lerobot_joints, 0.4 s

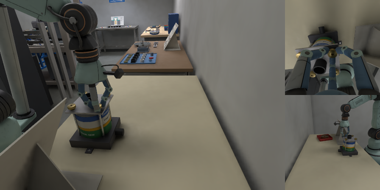R joints -1 -10 115 0 64 135, 332 5 165, -1 0 -100, -69 -72 1, 19, tips 0 -18 145, 15 9 145, -15 8 145. Torso joints 168. Base. Camera 500 -430 431, -4 88 -47, 100 2 -5
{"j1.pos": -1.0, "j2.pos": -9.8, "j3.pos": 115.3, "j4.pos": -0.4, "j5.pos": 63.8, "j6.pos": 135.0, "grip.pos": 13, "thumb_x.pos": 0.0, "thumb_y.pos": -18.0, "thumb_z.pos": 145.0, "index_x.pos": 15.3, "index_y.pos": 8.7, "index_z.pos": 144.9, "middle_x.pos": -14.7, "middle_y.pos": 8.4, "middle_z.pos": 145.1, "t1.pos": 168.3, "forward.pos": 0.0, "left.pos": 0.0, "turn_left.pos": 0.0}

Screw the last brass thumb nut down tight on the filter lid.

{"j1.pos": -0.7, "j2.pos": -9.7, "j3.pos": 114.6, "j4.pos": -0.2, "j5.pos": 64.7, "j6.pos": 100.0, "grip.pos": 16, "thumb_x.pos": 0.0, "thumb_y.pos": -19.0, "thumb_z.pos": 145.0, "index_x.pos": 17.5, "index_y.pos": 10.0, "index_z.pos": 145.3, "middle_x.pos": -16.3, "middle_y.pos": 9.5, "middle_z.pos": 145.6, "t1.pos": 168.4, "forward.pos": 0.0, "left.pos": 0.1, "turn_left.pos": 0.0}
